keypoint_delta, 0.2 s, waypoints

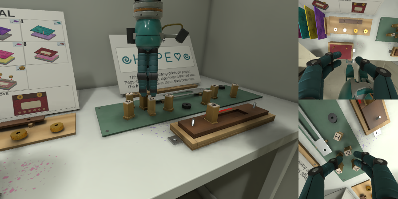R -1 110 345, 1 100 1, -5 1 -100, 26, tips 0 -22 146, 12 21 147, -12 21 147. L -265 -69 153, 0 100 0, 91 0 42, 34, tips 0 26 145, 12 -25 146, -12 -25 146. Base. Camera 988, 0 38 92, 100 0 0

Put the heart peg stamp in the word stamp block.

R502507500499500500498500500t500500500i500500499m500499500 L500500500504501502496501499t500499500i500500500m500500500
